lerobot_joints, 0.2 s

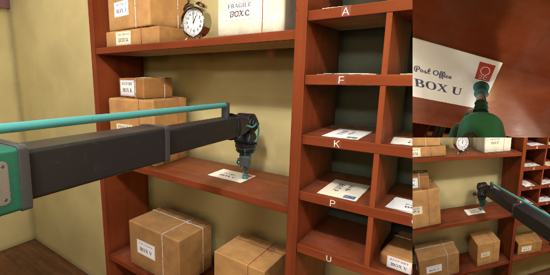R joints -50 89 293 306 0 -89 -25, 748 823 959, 0 0 -100, 96 -26 0, 0. Torso joints 678. Camera 512 -252 1314, 9 98 -19, 100 -10 -1
{"j1.pos": -49.7, "j2.pos": 88.6, "j3.pos": 293.0, "j4.pos": 306.3, "j5.pos": -0.2, "j6.pos": -88.6, "j7.pos": -25.0, "grip.pos": 0, "t1.pos": 677.6}

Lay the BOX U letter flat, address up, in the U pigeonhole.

{"j1.pos": -49.7, "j2.pos": 88.8, "j3.pos": 292.9, "j4.pos": 306.1, "j5.pos": -0.2, "j6.pos": -88.7, "j7.pos": -25.0, "grip.pos": 0, "t1.pos": 677.6}
